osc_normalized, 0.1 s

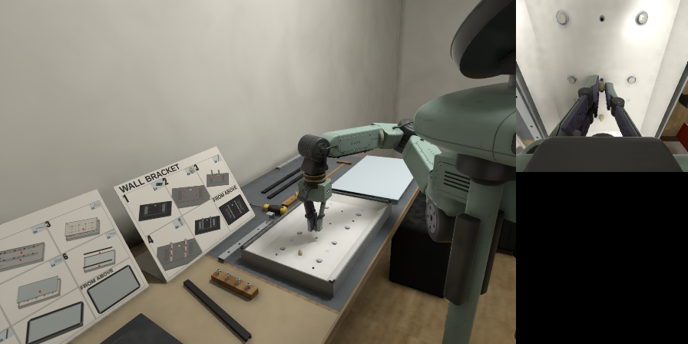R 524 194 63, 0 0 -100, -86 -51 0, 10. Base. Camera -188 630 548, 88 -33 -34, -38 -92 -9

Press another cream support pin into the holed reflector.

[0.000, 0.000, -0.016, 0.000, 0.000, 0.000, 1.00, 0.000, 0.000, 0.000]
